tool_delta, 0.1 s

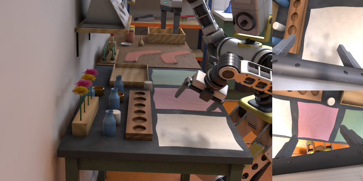R 147 239 1470, 0 100 0, -34 0 94, 110. L 209 424 1100, -34 76 55, 90 43 -5, 110. Base. Camera 1352, 1 33 94, 100 -3 0

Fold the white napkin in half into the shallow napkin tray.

R500500500 L494503509487491498500 B500500500
